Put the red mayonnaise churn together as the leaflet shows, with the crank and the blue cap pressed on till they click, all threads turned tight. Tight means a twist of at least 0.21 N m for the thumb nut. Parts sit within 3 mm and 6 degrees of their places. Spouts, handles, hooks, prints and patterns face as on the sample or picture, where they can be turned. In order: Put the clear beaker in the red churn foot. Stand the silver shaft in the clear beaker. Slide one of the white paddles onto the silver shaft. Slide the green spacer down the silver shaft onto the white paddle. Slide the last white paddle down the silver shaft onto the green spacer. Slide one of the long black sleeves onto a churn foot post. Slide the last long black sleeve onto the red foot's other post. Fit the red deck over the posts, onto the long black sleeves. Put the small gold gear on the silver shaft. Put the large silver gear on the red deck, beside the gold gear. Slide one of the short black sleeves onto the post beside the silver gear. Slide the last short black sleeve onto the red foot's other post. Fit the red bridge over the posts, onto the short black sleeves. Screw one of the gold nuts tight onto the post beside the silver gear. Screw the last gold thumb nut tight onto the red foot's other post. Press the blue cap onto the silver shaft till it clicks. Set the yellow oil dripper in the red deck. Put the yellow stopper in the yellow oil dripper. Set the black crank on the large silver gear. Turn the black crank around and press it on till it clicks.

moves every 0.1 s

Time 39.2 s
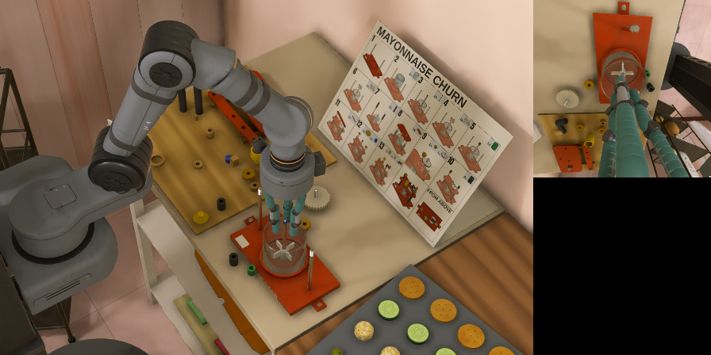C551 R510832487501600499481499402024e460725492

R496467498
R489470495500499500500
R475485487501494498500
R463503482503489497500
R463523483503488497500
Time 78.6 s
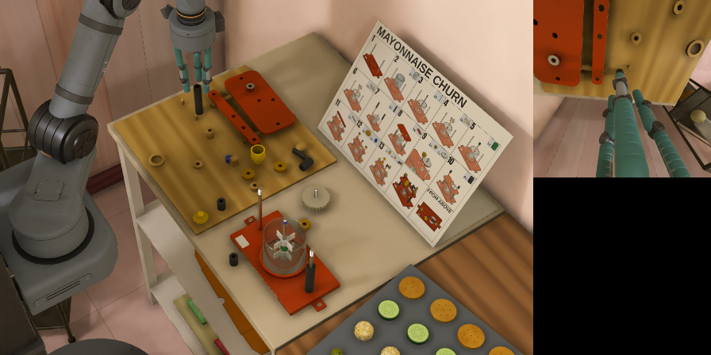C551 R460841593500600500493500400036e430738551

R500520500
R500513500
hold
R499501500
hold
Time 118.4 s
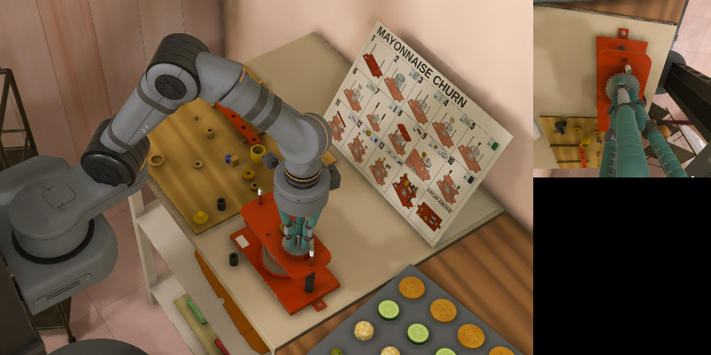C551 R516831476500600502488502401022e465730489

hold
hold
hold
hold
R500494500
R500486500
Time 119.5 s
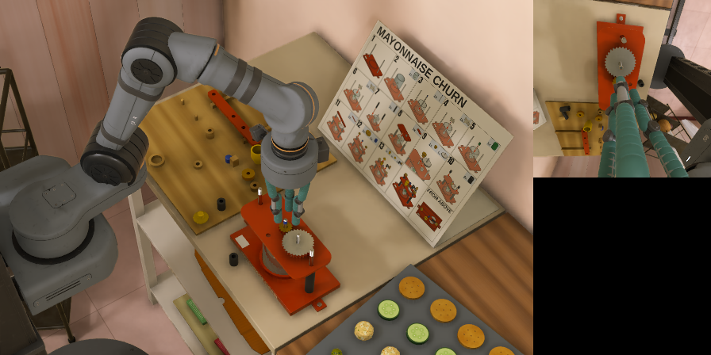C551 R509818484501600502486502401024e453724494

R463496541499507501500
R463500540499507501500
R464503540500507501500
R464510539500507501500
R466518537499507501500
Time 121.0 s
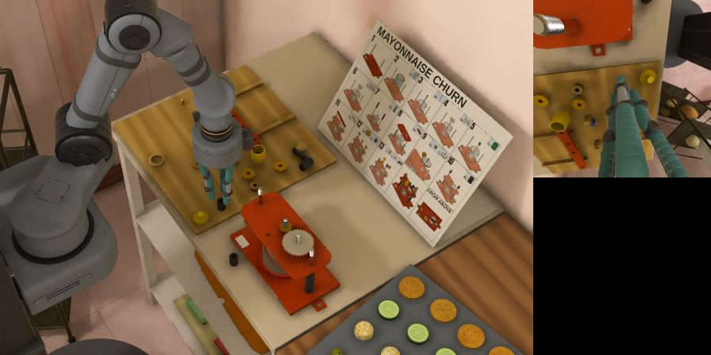C551 R476851520500600500468500405024e444727515

hold
hold
hold
R500504500500500500512
R500509500
R500514500
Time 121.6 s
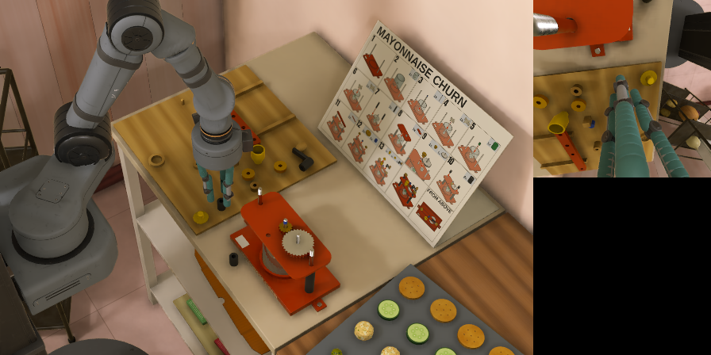C551 R476853520500600500468500405031e445728515

R500517500
R500514500
R500509500
R500504500
hold
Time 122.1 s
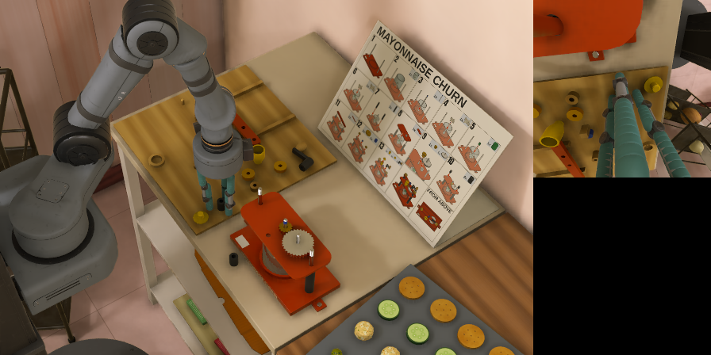C551 R476859520500600500468500405036e450731516

hold
R500500500500500500477
hold
hold
hold
hold
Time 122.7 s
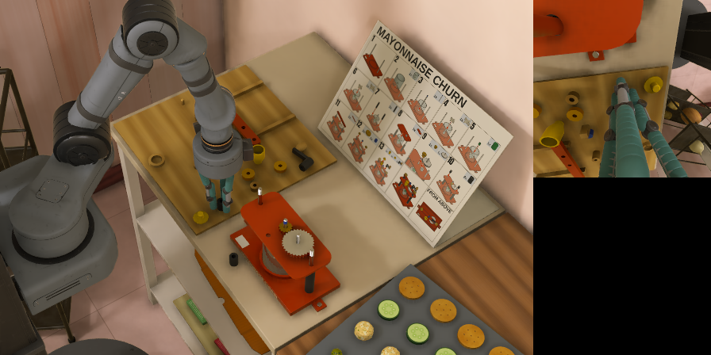C551 R476859520500600500468500405018e450731516

hold
hold
hold
R500493500
R500485500
R501473499
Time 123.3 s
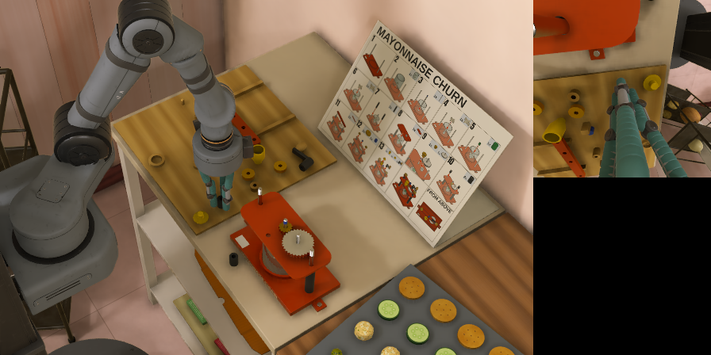C551 R476856520500600500468500405017e448729516

R502462498
R505454494
R508451490
R513452485
R517455480
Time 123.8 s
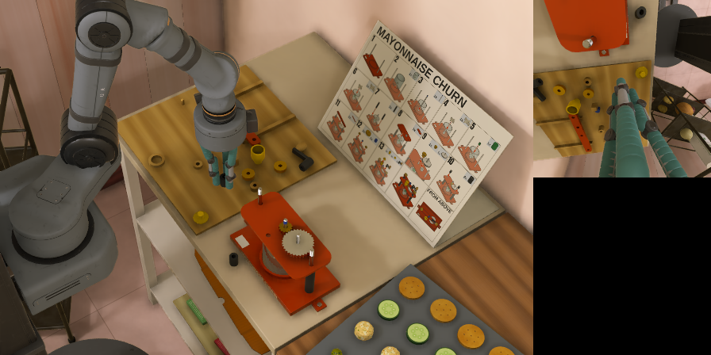C551 R478834517501600500468500405017e432722510

R523462474499501501500
R527469469499502501500
R531477465500503501500e520502489
R533484461500504500500
R534491459500503500500
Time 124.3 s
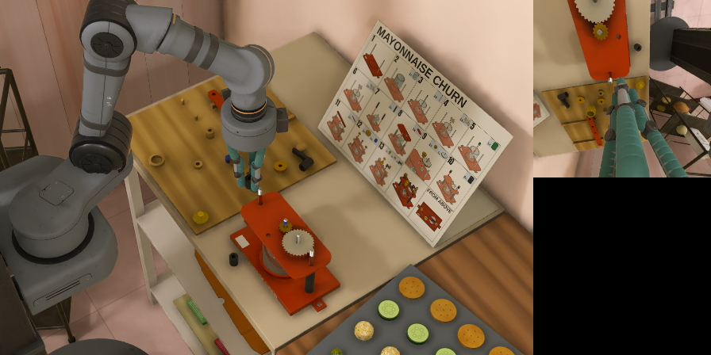C551 R494816499500600500464500407017e438722503

R535495459500503500500
R536498459500503499500
R535500460499503499500
R534502461499503499500
R532504463
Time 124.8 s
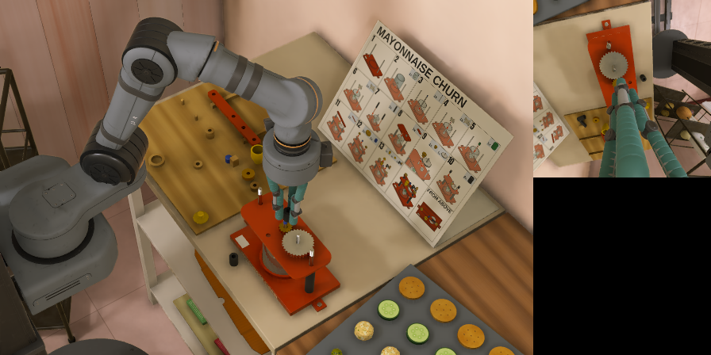C551 R512815478499600499459499409017e457726491

R527506468500501499500
R521508476
R512509486
R505508494
R501505499
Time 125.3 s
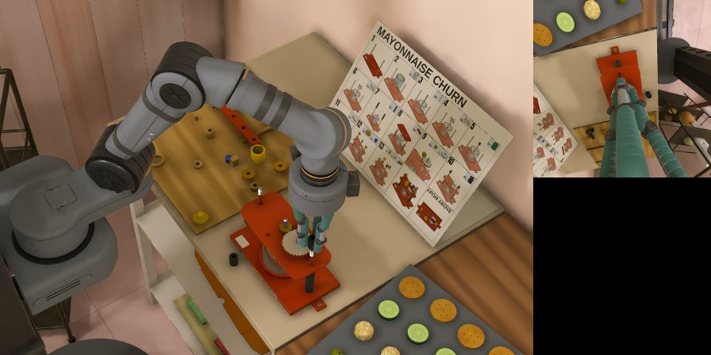C551 R522819467499600500458499409017e467730484

R500502500
hold
R500500500
hold
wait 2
R500502500
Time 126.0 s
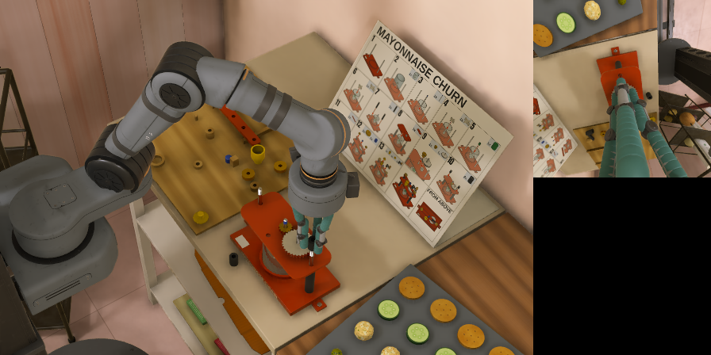C551 R522820466500600499458499409017e467730484

R500504500
R500505500
R500505500
R500506500
R500507500
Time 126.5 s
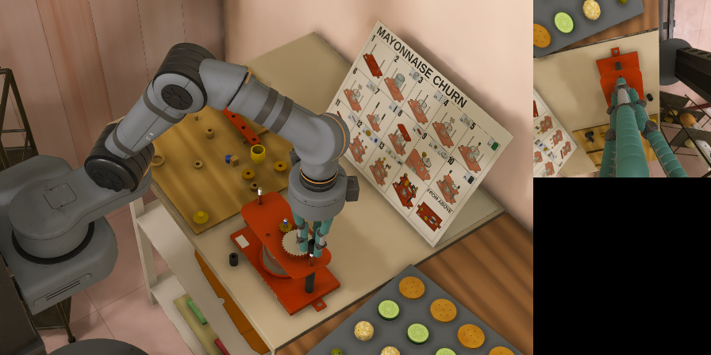C551 R522823467500600499458499409017e468731484

R500508500
R500508500
R500508500
R500507500
R500504500
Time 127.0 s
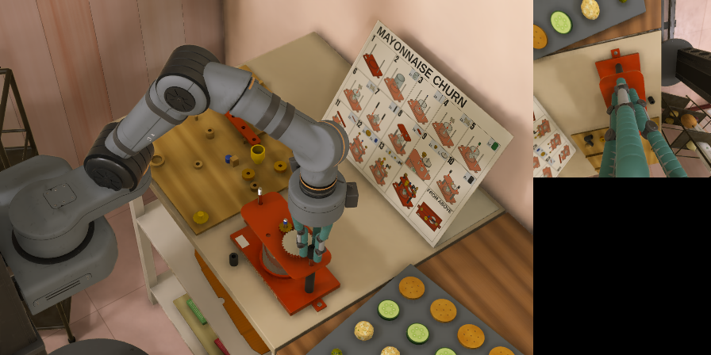C551 R522827466500600499458499409017e469732484

hold
hold
R500500500
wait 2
R500506500
R500512500
R500515500
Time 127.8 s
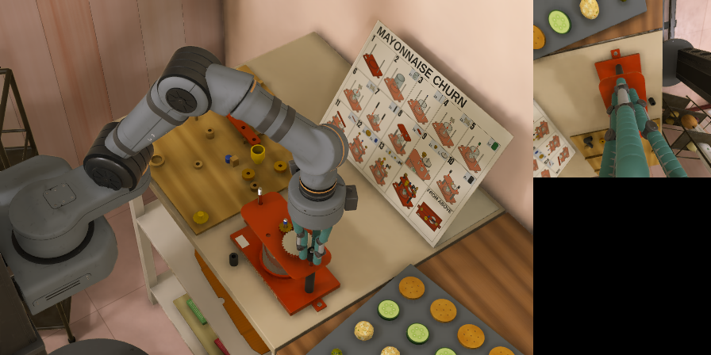C551 R522830467500600499458499409017e470732484

R500513500
R500510500
R500506500
R500503500
hold
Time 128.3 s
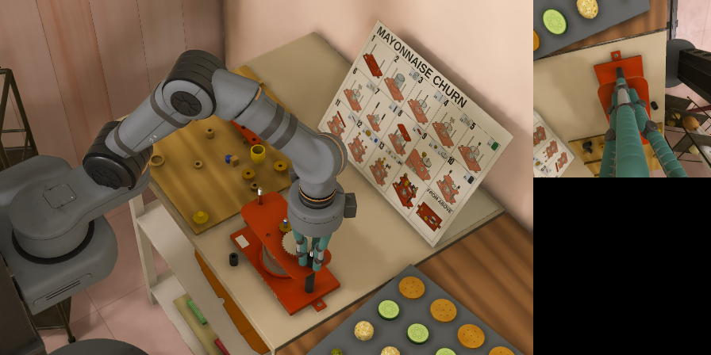C551 R522834466500600499458499409017e472734483

hold
hold
R500500500500500500510
R500500500500500500508
hold
hold
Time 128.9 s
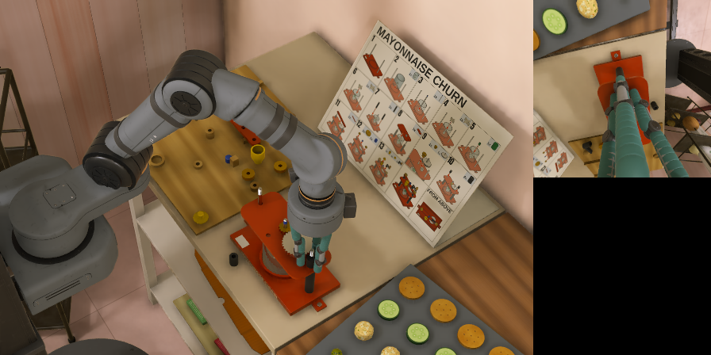C551 R522834467500600499458499409025e472734483

hold
hold
R500494500500500500511
R500487500
R500478500
R499472501
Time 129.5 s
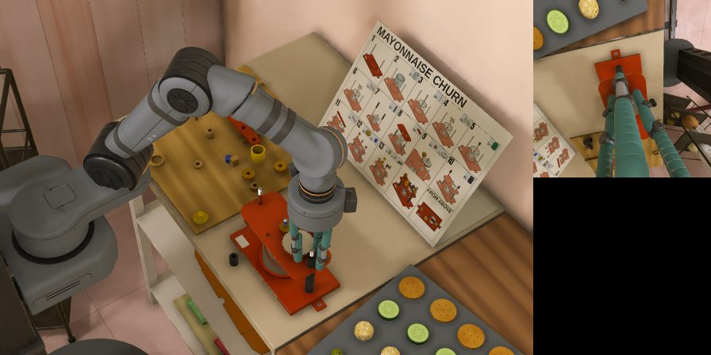C551 R522829467500600499458499409036e470732484

R493471503
R485475507501499501500
R473485513500492501500
R463496518500485501500
R457503522500481500500
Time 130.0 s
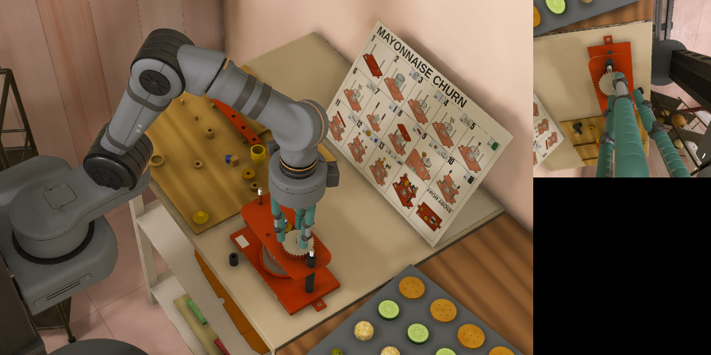C551 R514819470500600499466500406036e457725488

R455507522500480500500
R456513521500479501500
R459520519500480501500
R465530517500485501500
R473538514500492501500
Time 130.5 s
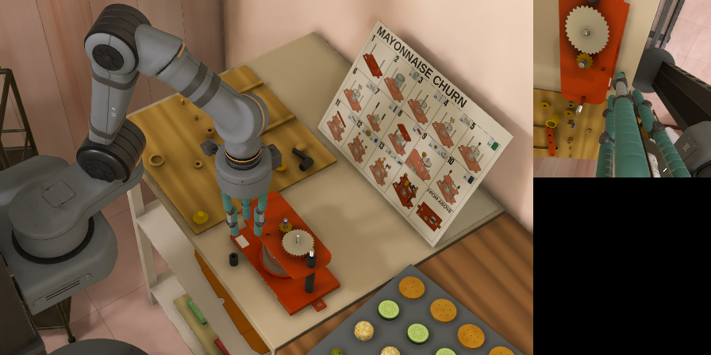C551 R489828482501600500504500400036e441721497

R482543509
R490544504
R496539502e526513496
R499531500e520515498
R500520500
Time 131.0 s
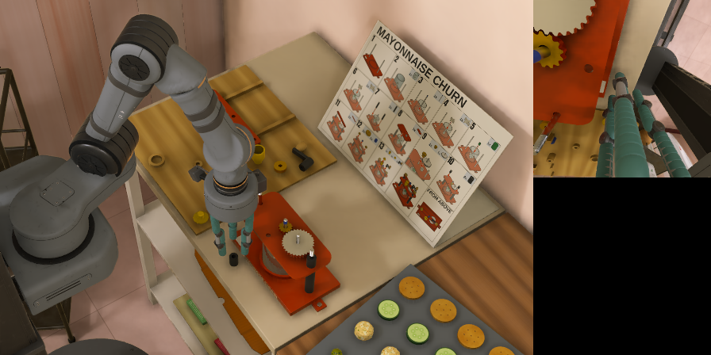C551 R483850485500600500506500400036e452727495

R500512500
hold
hold
R500500500
hold
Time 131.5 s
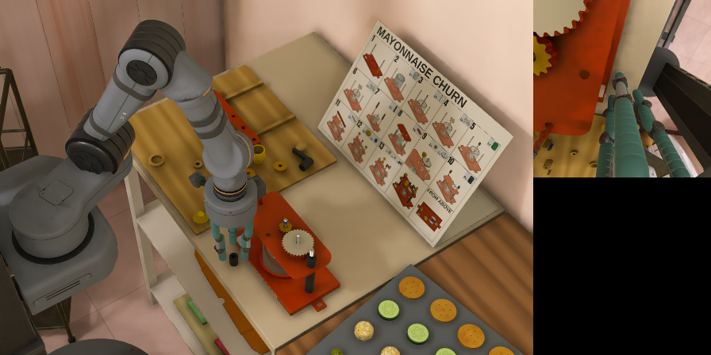C551 R483853485500600500506500400036e454728495

hold
hold
R500504500
R500509500
R500514500
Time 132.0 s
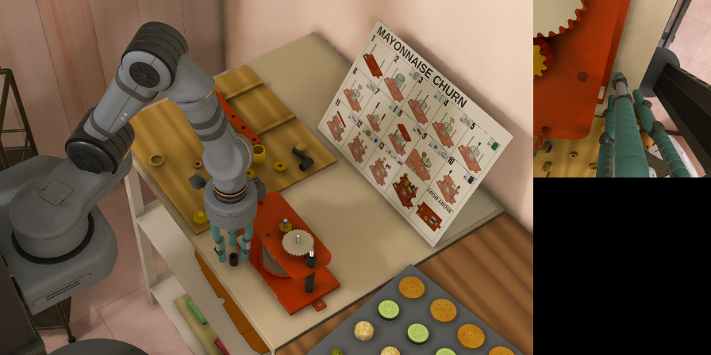C551 R483855485500600500506500400036e455729494

R500516500
R500514500
R500509500
R500504500
hold
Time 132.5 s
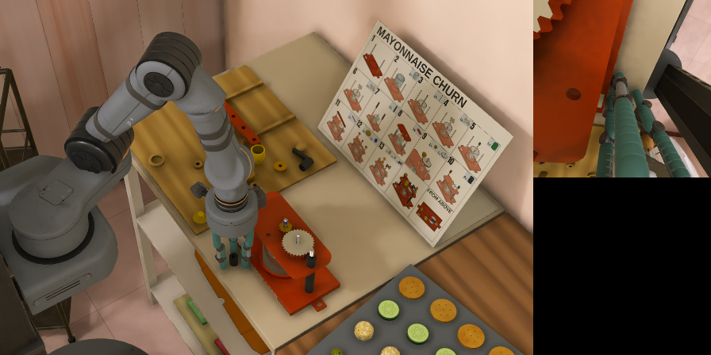C551 R484861485500600500506500400036e460733493

hold
R500500500500500500477
hold
hold
hold
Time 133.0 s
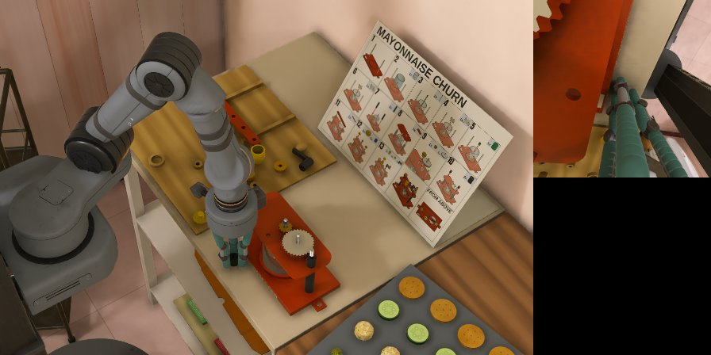C551 R484861485500600500506500400018e460733493

hold
hold
hold
hold
R499494501
R499487501
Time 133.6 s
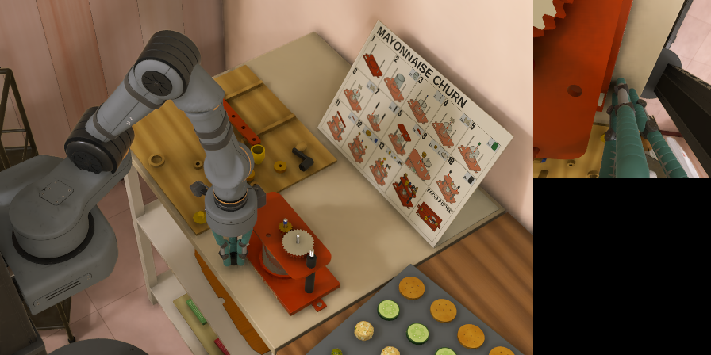C551 R483859485500600500506500400017e459732493

R500477500
R501468501500500501500
R502459502
R502454503
R504452505
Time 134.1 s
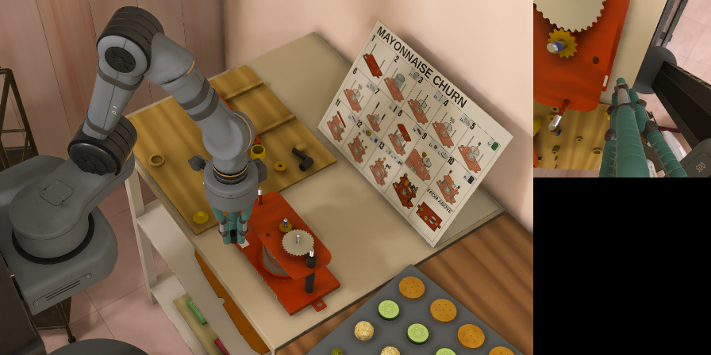C551 R484839486500600499506499400017e445724498

R506453508
R511455514500502501500
R515460519500504501500
R519471526500505500500
R522482530501506500500
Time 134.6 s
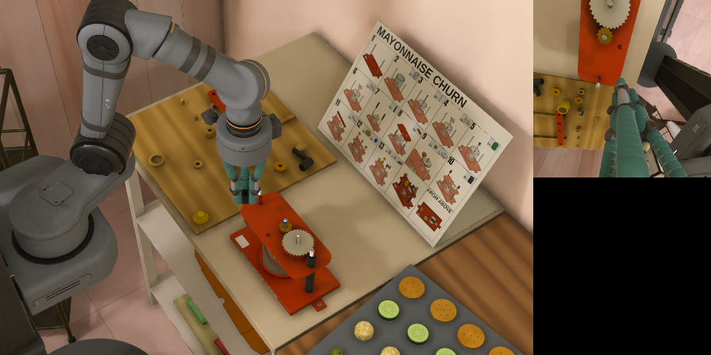C551 R491818496500600499500499400017e437721502

R521493528501505500500
R517500523
R510505513501501499500
R504507505
hold
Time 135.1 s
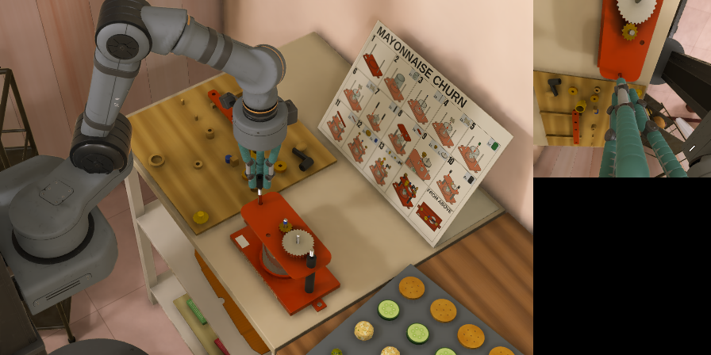C551 R497819504500600500496500400017e442723505

R500502500
hold
hold
hold
R500502500
R500504500
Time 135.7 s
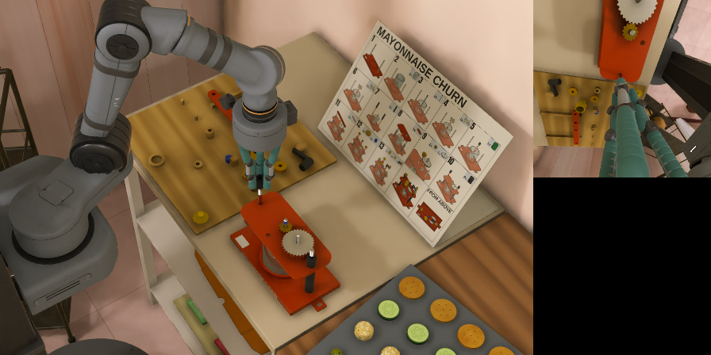C551 R497820504500600500496500400017e443723505

R500505500
R500505500
R500505500
R501506500
R500508500
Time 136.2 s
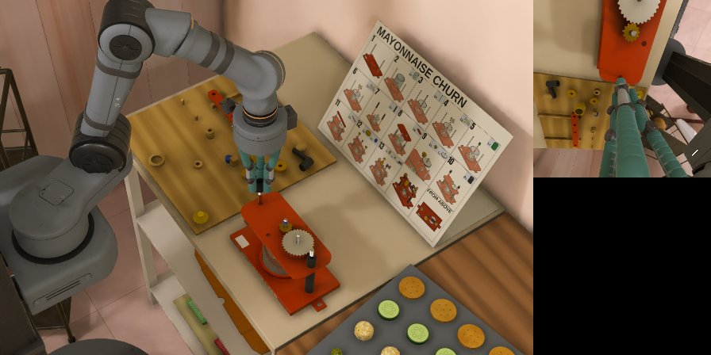C551 R497823504500600500496500400017e444723505

R500509500
R500509500
R500507499
R500504500
R500501500
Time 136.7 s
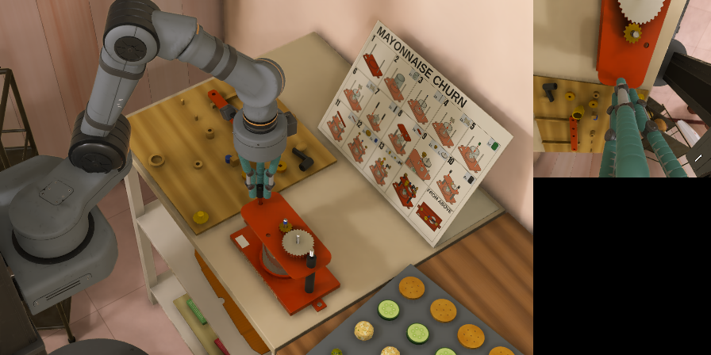C551 R497827504500600500496500400017e445724505

hold
hold
hold
R500505500
R500511500
R500515500
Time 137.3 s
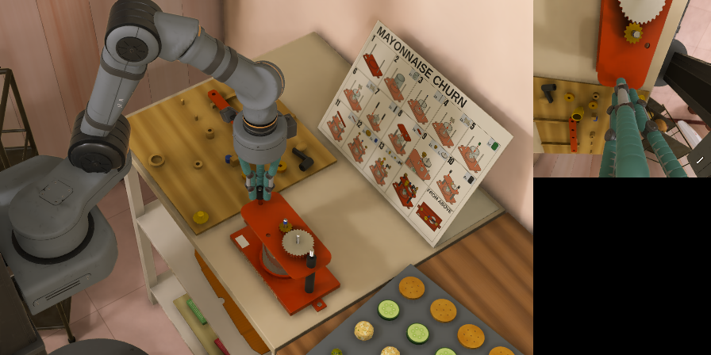C551 R497829504500600500496500400017e447725505

R500514500
R500510500
R500507500
hold
hold
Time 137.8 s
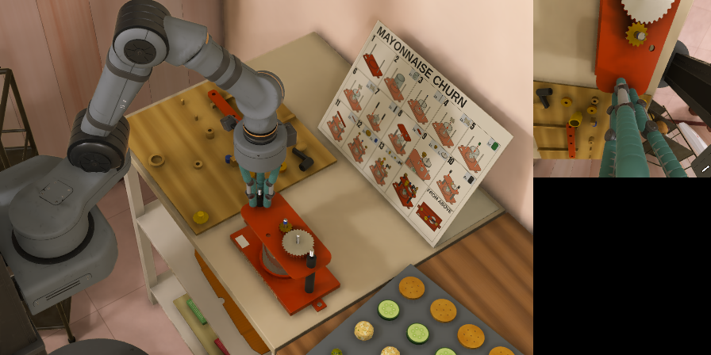C551 R497834504500600500496500400017e449726505

hold
R500500500499500500510
R500500500499500500508
R500500501500500500500
hold
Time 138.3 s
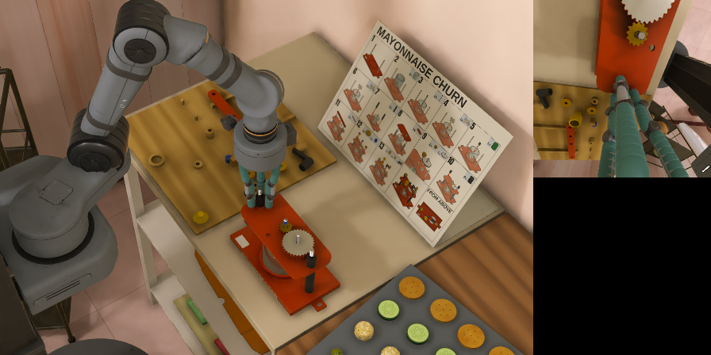C551 R497834504500600499496499400025e449726505

hold
hold
R500494500500500500533
R500486500
R500477500
R499472501
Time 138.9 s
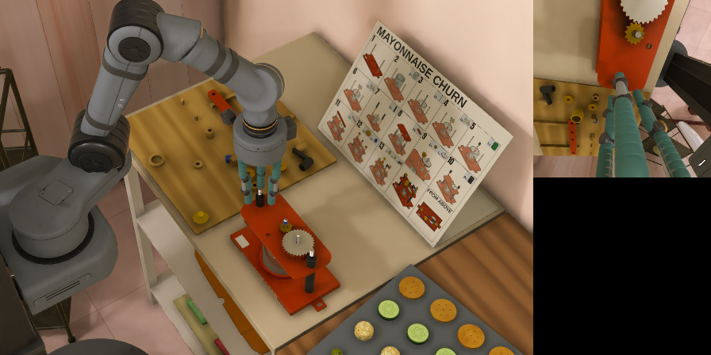C551 R497829504500600499496499400042e446724505

R498471510
R496476521
R493489533500504501500
R491502542500508501500
R490512546500516500500
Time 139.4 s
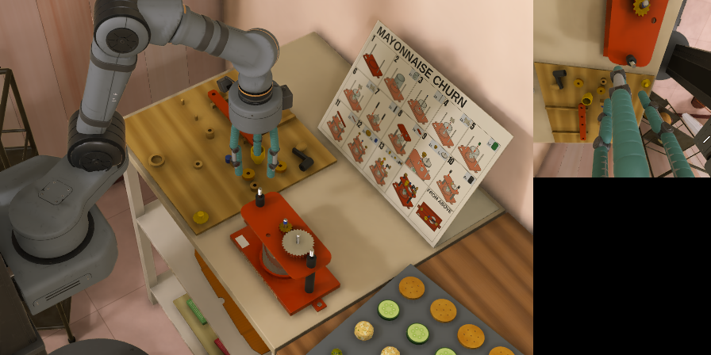C551 R495820517500600499490499400058e440723510

R490516546500522500500
R489518546500523500500
R490520547501521499500
R490521547501518499500
R490521547501517500500
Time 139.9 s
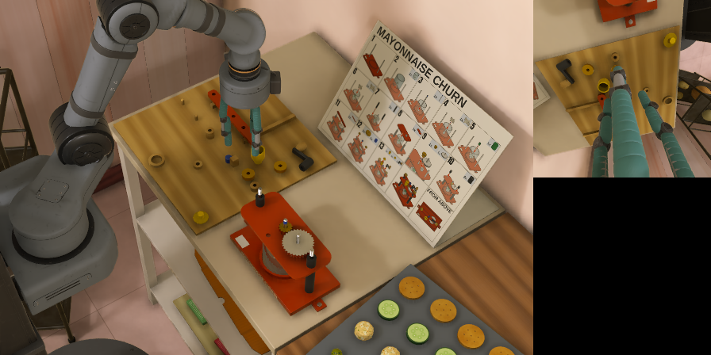C551 R489830542500600499454499411058e441728523

R490521546501517500500
R490522546500518499500
R490522546500522499500
R491521545501524499500e498521529
R492521542501519499500
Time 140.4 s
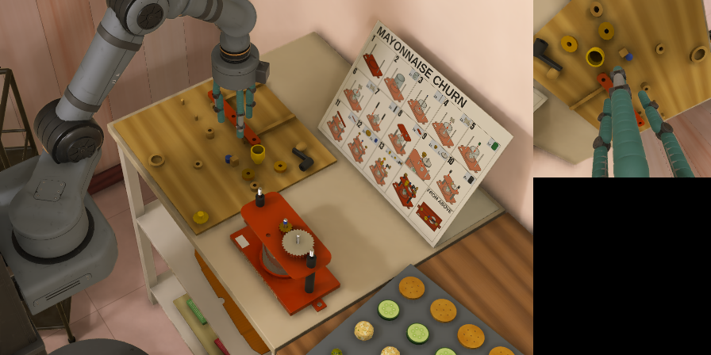C551 R483842567499600499424499435058e442737539

R492519538501512499500
R493517533501506500500
R495515527
R497511518
R498508510
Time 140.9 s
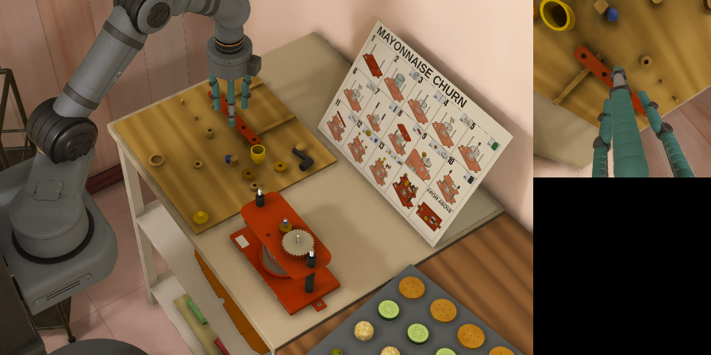C551 R480851583499600499417499444058e443746550

R499504504
hold
hold
hold
hold
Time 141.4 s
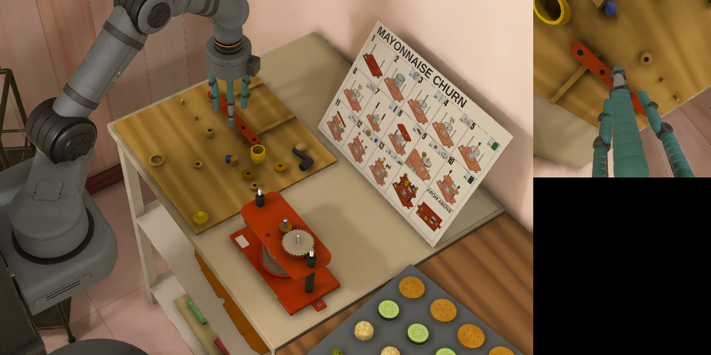C551 R479852584500600499417499444058e443747550

R500503500
R500507500
R500512500
R501514500501500499500
R500511500
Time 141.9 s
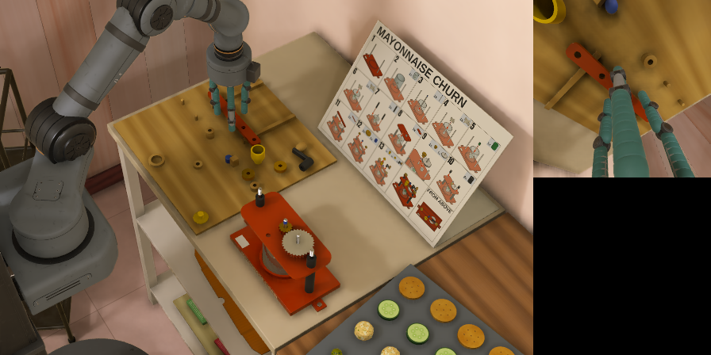C551 R480857584500600500417500443058e444749551

R500507500
R500503500
hold
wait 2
R500500500500500500468
hold
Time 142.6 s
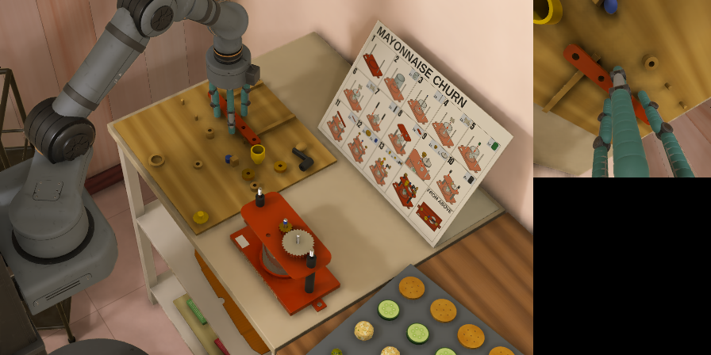C551 R479858584500600500417500444058e444749551

hold
hold
hold
hold
hold
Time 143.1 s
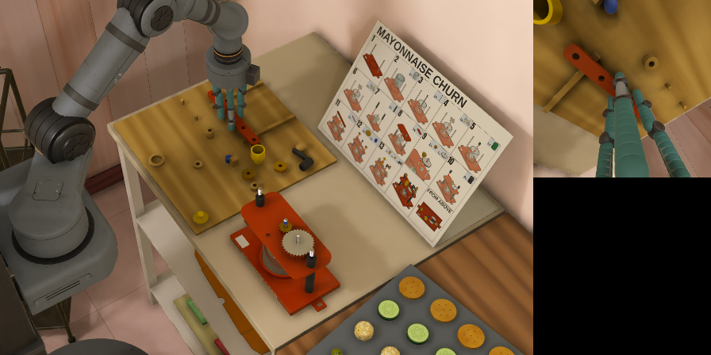C551 R479858584500600500417500444036e444749551

hold
hold
hold
R500493501
R500486500499500500500
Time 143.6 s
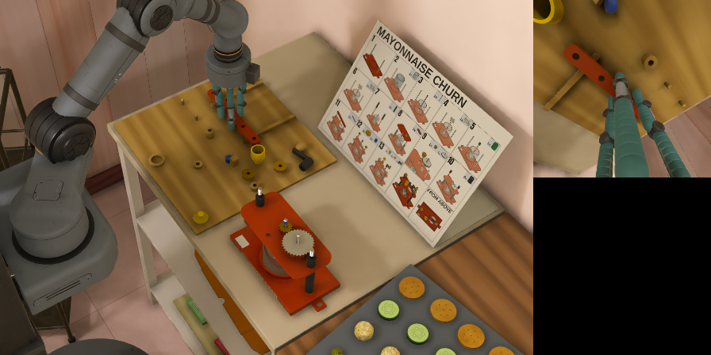C551 R480856584500600500417500444036e444749551

R501476499
R501469495
R505467482
R509469467
R512473457
